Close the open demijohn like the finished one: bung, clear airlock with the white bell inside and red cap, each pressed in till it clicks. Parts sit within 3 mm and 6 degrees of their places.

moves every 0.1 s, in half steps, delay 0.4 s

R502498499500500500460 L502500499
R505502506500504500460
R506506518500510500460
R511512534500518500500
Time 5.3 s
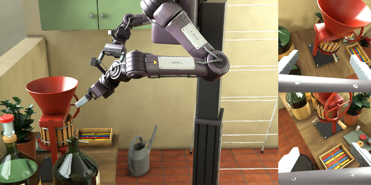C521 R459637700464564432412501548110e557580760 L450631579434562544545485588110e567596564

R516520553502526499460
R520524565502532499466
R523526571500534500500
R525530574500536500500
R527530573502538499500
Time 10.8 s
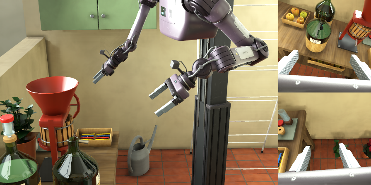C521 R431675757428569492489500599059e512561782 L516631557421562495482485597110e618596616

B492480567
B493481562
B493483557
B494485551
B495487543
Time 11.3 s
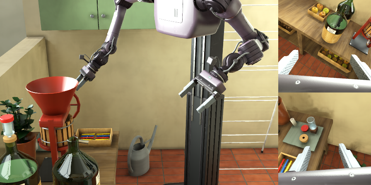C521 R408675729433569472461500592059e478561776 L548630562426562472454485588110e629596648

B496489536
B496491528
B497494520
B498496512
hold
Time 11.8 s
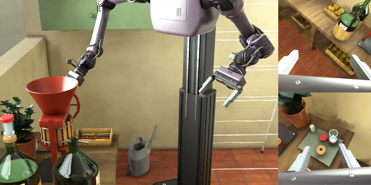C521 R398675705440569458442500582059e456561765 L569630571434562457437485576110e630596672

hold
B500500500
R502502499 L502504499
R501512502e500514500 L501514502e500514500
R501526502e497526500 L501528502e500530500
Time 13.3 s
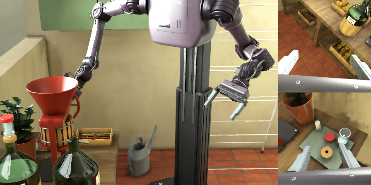C521 R395692697443569454437500577059e451578762 L576647575437562453432485572110e629611680

R503538500e499538498 L502540499e502542499
R502530499e493530498 L502532499e503540498
R500518500e490516497 L503520500e503532498
hold
hold
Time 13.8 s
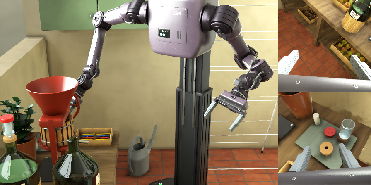C521 R395703697443569454437500578059e451590762 L576659575437562453432485572110e629623681

hold
R503500500
hold
R502502499
R494510495
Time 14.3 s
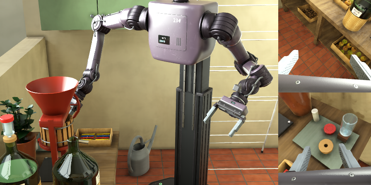C521 R395708697444569454437500577059e449594761 L576663575437562453432485572110e629629680

R487522490
R476534483 L502500499
R473542478
R474544480
R479542483
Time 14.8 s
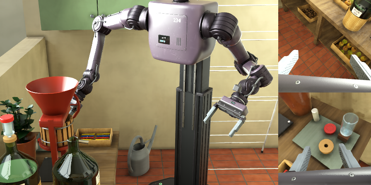C521 R394709696443569454437500578059e450596762 L576664575437562453432485572110e629629680

R489534489
R496528495
R500524500
R504520502
R503508500
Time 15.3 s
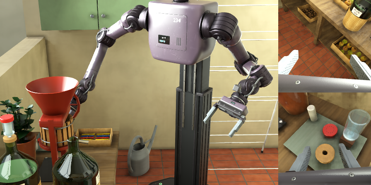C521 R387721691443568454437500577059e456612758 L576664575437562453432485572110e629629680

hold
R500498500500500500460
R501498502500500500460
R501498502500500500460 L503500500
hold
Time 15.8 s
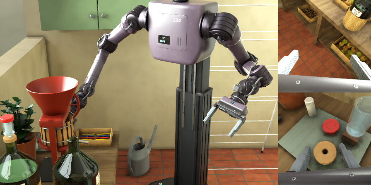C521 R387727690444569454437500577059e458618754 L576664575437562453432485572110e629629680

R502498499500500500460
R502498499500500500490
R503498500500500500490
R503498500500500500490
hold
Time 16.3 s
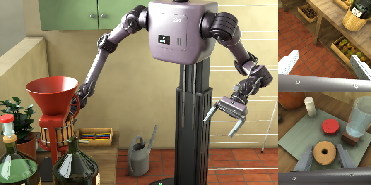C521 R387727690444569454437500577045e458618754 L576664575437562453432485572110e629629680

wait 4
R503482500
R504464499
R514442499500498500500
R533430497500492500500
R565444490500480500500
R595468485500472500500
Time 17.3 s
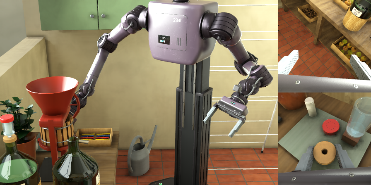C521 R387726690444569454437500577045e457617755 L576664575437562453432485572110e629629680

R606480483500468500500
R609484481500466500500
R610484478502466499500
R607480472502466499500
R604476464502466499500
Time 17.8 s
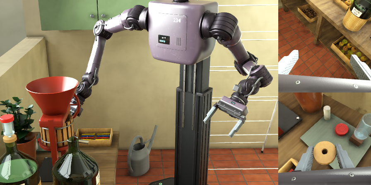C521 R400712688450569448427500569045e451599761 L576664575437562453432485572110e629629680

R600474460500466500500
R593470453502476499500
R585466446
R579462438503498498500
R572460433503502498500
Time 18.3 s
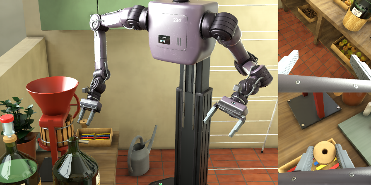C521 R429707681470571436409500542045e447591760 L576664575437562453432485572110e629629680

R563458428e531544517
R556456426502502499500e538558513
R550454421503504498500
R544454417504504499500
R539454416504502499500
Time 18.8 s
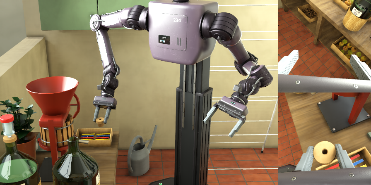C521 R452698665477572435406500533045e448593760 L576664575437562453432485572110e629629680

R535452415503502498500
R528452412503504498500
R521454410502504499500
R515454409500506500500e533584419
R507452408500508500500e527572408
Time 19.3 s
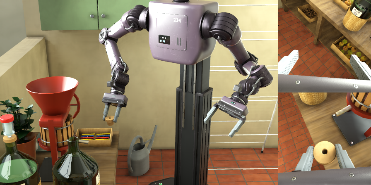C521 R465685643476575438407499536045e459614759 L576664575437562453432485572110e629629680

R500452409498508501500e510554399
R491454408496510501500e494536395
R484456408494512502500e492524395
R480454409494510502500
R474456411494510502500
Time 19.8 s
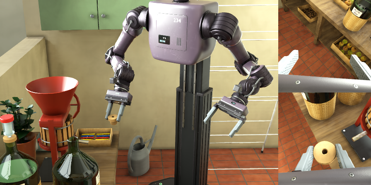C521 R470672618473576441409500541045e467637739 L576664575437562453432485572110e629629680

R468456413495512504500
R465458413495510504500
R464458414494510502500
R464460419494510502500
R467462425496508501500
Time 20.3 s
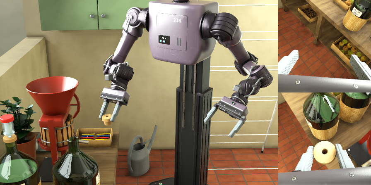C521 R465660592466573441413500550045e466643710 L576664575437562453432485572110e629629680

R476472443496506501500
R484482467497504502500e503486462
R492490486498502501500
hold
hold
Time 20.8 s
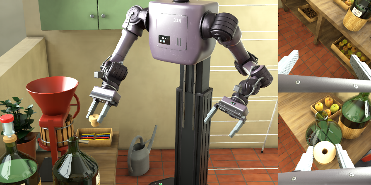C521 R455650568459570442418500558045e465638685 L576664575437562453432485572110e629629680

hold
hold
hold
R498500504
R496500505
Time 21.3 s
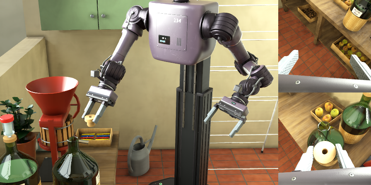C521 R453647563457569442420500559045e466636680 L576664575437562453432485572110e629629680

hold
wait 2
R490498490
R479500473
R467498455
R459498444
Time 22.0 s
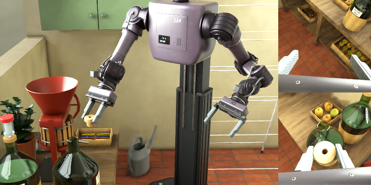C521 R453648563457569442420500559045e466637681 L576664575437562453432485572110e629629680

R456498440
R460500445
R469506461
R481512479
R491510495
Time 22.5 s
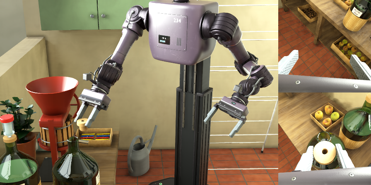C521 R446648553457569442420500560045e467633672 L576664575437562453432485572110e629629680

hold
hold
hold
hold
R500500503
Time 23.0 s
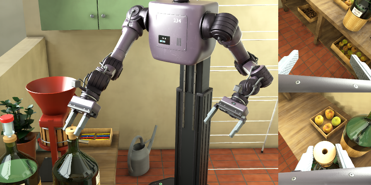C521 R439650543457569442420500559045e468627665 L576664575437562453432485572110e629629681

R500504503
R500506503
R501508504
R501510504
R500510503
R500510503
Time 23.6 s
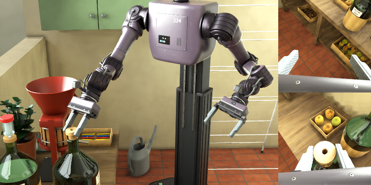C521 R439651543457569442420500559045e468627665 L576664575437562453432485572110e629629681

R500510503
R500510503e509502498
R500508503
R500510503
R500510503
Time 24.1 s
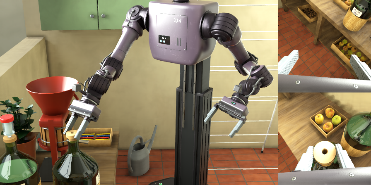C521 R439654543457569442419500559045e468628665 L576664575437562453432485572110e629629681

R500508503
R501512504
R501518504
R501522504
R500526503
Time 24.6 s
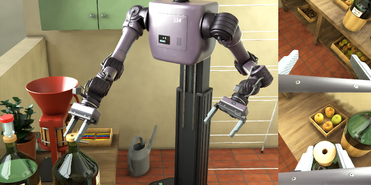C521 R439657543457569441420500559045e469628665 L576664575437562453432485572110e629629681

R500530503
hold
hold
R501532504503500498514
R501534504
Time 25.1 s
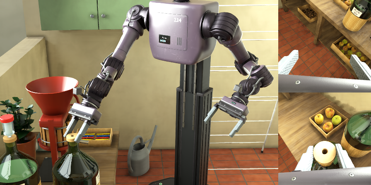C521 R439657543456568441420500560045e469628665 L576664575437562453432485572110e629629680

hold
hold
R500494500
hold
hold
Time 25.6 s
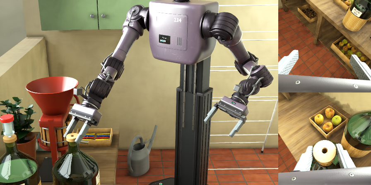C521 R439660544456568442420499560055e469628666 L576664575437562453432485572110e629629680

hold
R498500501
hold
hold
hold
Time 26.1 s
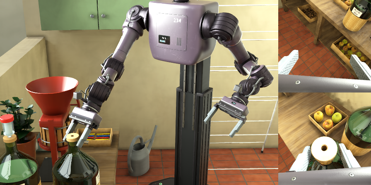C521 R439661543457569442420500560059e469629666 L576664575437562453432485572110e629629681

R501496504
hold
hold
R500498503
hold
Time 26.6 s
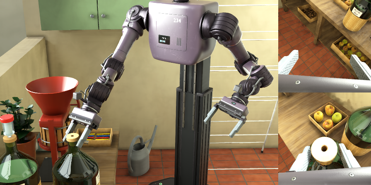C521 R439661543457569442420500560059e470629666 L576664575437562453432485572110e629629681

hold
R509492515
R520488532500500500495
R535486554498500501500
R544488572
R548500584497496502500e489538577
R549514589495492504500
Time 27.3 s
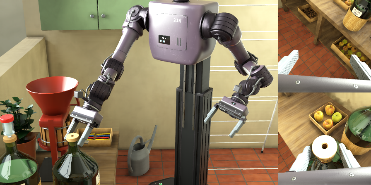C521 R441660545457569441420500559059e469630667 L576664575437562453432485572110e629629681

R549522591494492502500
R546524591494492502500
R546524591495490504500e470498589
R546524591495490504500e468488583
R544526592494490502500e462478578
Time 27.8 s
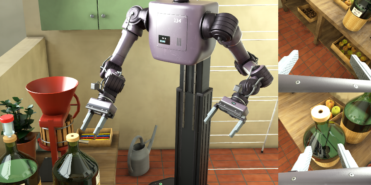C521 R454660566458566438417500556054e465639686 L576664575437562453432485572110e629629680

R540528593494490502500e461470571
R534528595494492505500e466468567
R528530597494492505500
R519530596494490505500
R512532597494490505500
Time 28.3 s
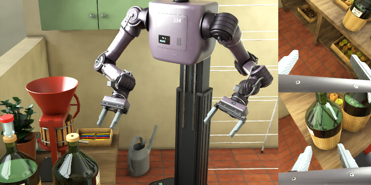C521 R466667591462561430412501548054e456637710 L576664575437562453432485572110e629629680

R502534597495492504500
R493536599
R484538596
R477538594
R470540592
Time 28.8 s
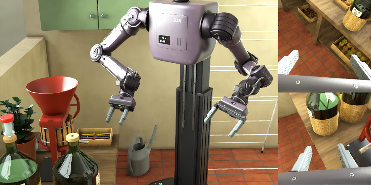C521 R472676617467556424408500540054e449627730 L576664575437562453432485572110e629629680

R462540591
R454538587
R448538583
R445538579
R439534575500502500500
